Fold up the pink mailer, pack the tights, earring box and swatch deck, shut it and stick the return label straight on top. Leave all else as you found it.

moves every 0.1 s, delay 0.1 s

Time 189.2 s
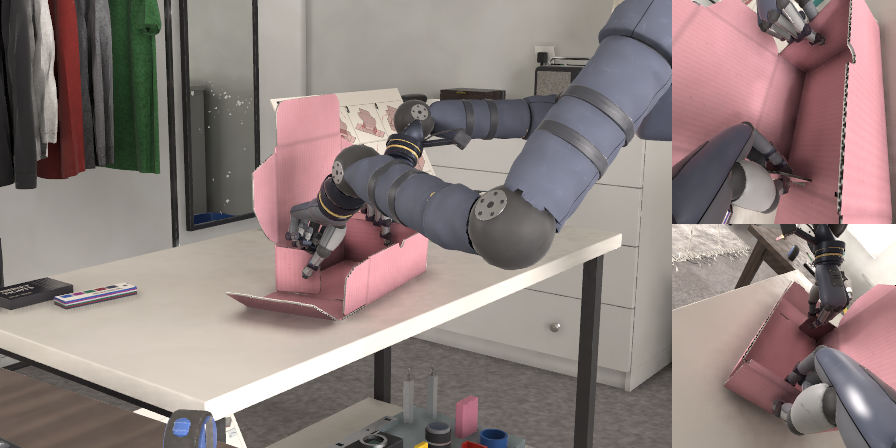C511 R529586654497600497451495413000t515541623i516560624m507546560r490543556l478542551e615536696 L496588607468594507520515403000t509456621i517447623m506455562r490457556l478458551e554551513

hold
Rt503519492i503484494
R506525503t504528486i505475489 L499502502
R505522501502500496500t504531484i505473487 L498499502
R504521500i505473486 L498498502t505486494i502514493
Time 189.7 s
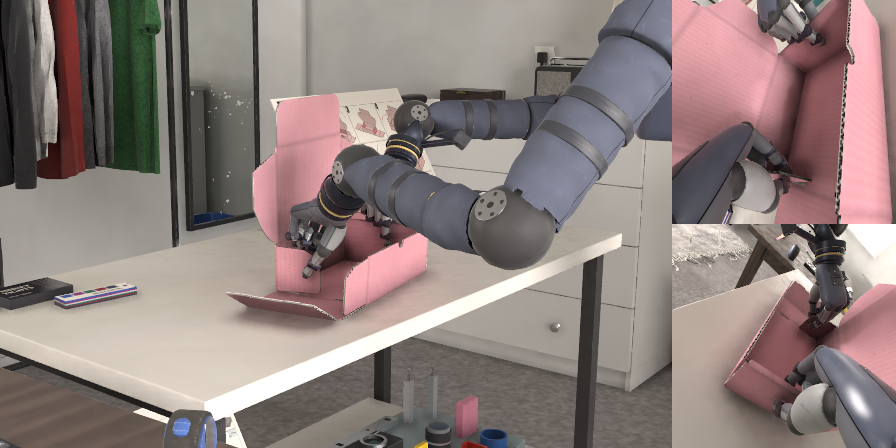C511 R529586654497600497451496413000t515541623i516560624m507546561r490543556l478542551e615536696 L496588608468594507520515403000t509456621i517447623m506455562r490457556l478458551e554551513

R504520500 Lt500499500i500500501
R505520500501500497500t505531483 Lt500501500i500498500
Lt500502500i500498500
Lt501503499i500497499
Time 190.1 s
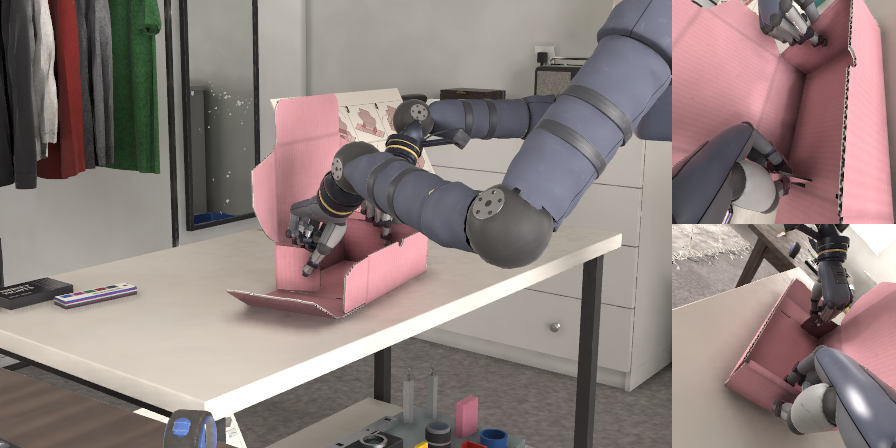C511 R529586654498600498450497413000t515541623i517559623m507546560r490543556l478542551e615536696 L496588608468595507520514403000t508458622i516445625m506455562r490457556l478458551e554551513

Lt502508501i499494500m500500502r500501502l500501501
Lt505510502i499492501m500501505r501503503l501503503
Li499495502m500501508r500502506l501502505
L499491501t503512502i499490501m500500505r500501504l501501503
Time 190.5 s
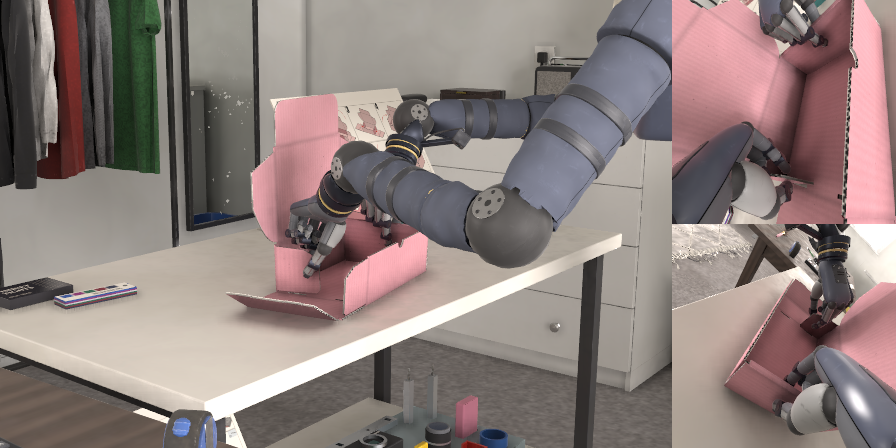C511 R529586654498600498450497413000t515542623i517559623m507546560r490543556l478542551e615536696 L496587608468595507520514403000t510463622i516441624m506455564r490458557l478459552e554550513

L499471501500500499500t502512501i499489500m500500502l500500502
L500461497503502497500t502508501i500492500m500500502r500500502l500500502
L502465493506505494500t501512500i500488500
L505477489509507491500t500513500i500488500m500500504r500500502
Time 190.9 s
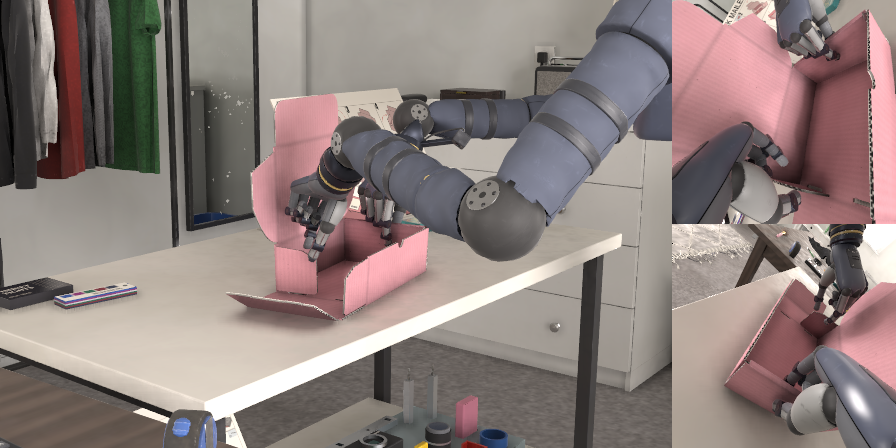C511 R529586654498600498450497413000t515542623i517559623m507546560r490543556l478542551e615536696 L497579608469595508520515403020t514477624i515429625m507456570r490460562l478461556e551548511

L505487488511508490500r500500502l501500502
L506494487511508490500r500500502
L506495487511508489500r500500502
L506494488511508489500l500500501
